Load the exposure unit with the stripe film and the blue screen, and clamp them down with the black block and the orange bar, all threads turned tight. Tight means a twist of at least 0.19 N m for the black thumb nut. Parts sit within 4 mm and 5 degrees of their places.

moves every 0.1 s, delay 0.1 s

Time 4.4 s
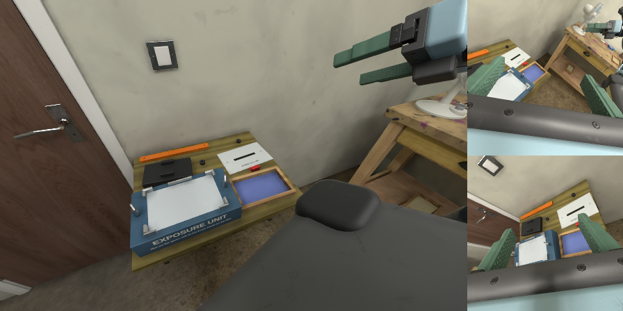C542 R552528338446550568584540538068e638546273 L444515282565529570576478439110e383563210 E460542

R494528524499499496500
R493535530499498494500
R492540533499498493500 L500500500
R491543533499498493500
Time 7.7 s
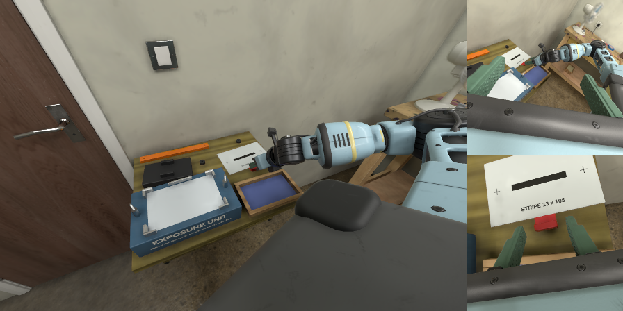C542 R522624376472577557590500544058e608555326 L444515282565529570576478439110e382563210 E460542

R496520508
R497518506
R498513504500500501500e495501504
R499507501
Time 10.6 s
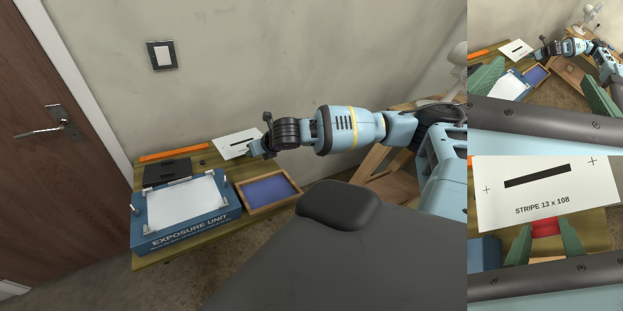C542 R515603373472577557590501544039e606552328 L444515282565529570576478439110e382563210 E460542

R468469471501501500500
R466478467501501500500e469501520
R465485464500501501500e463500521
R465491462500501501500
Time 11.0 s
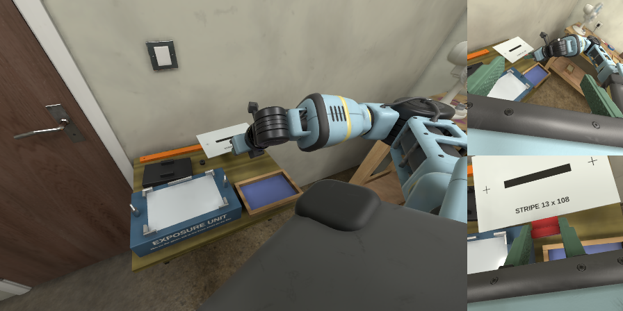C542 R501593359472577558591501542039e593552336 L444515282565529570576478439110e383563210 E460542

R465496460500501500500
R466496459500501500500
R469497458500501500500
R470498456501501500500
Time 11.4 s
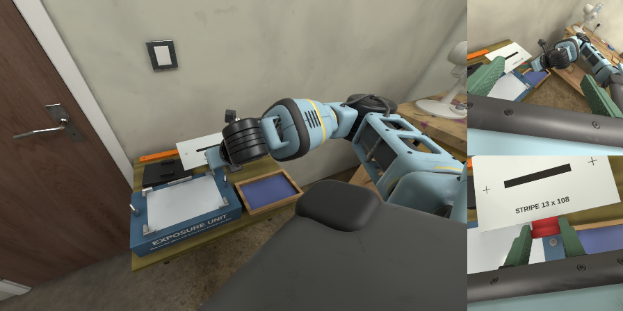C542 R485591338474577558592501540039e570555343 L444515282565529570576478439110e383563210 E460542

R471498455500501500500e437496505
R473499455500501500500e438482501
R475502455500501501500e439474496
R478514458500501500500e441476491
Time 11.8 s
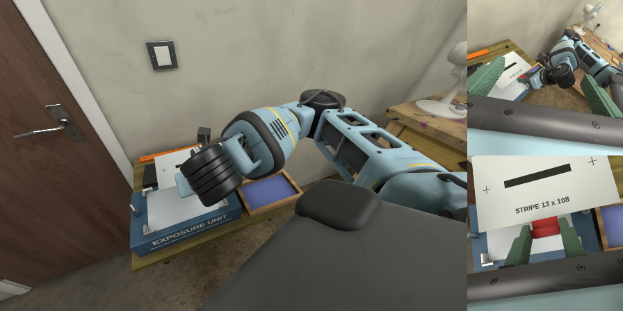C542 R473592319474576559592501539039e543550344 L444515282565529570576478439110e383563210 E460542

R482525465500501500500e448482488
R488530477e462487488
R494530488e476491491
R499523495e488498495
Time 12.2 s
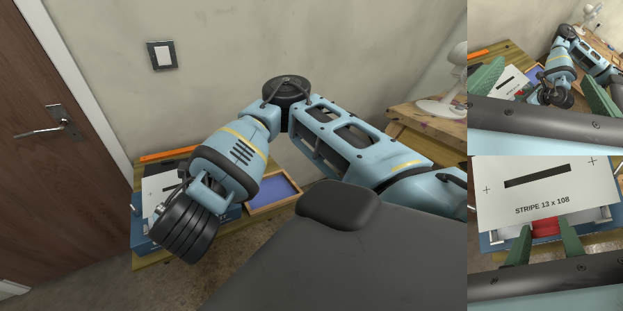C542 R469603310475576560593501538039e526543339 L444515282565529570576478439110e383563210 E460542

R500515498
R500507499
hold
hold
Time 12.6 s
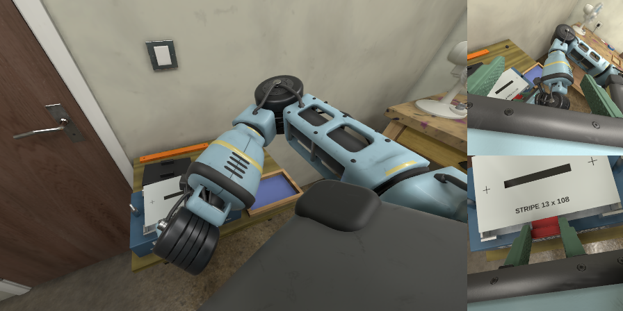C542 R469607310475576559592501538039e525544339 L444515282565529570576478439110e383563210 E460542

R501503498
R501507497
R501511497
R501513499
R500513500
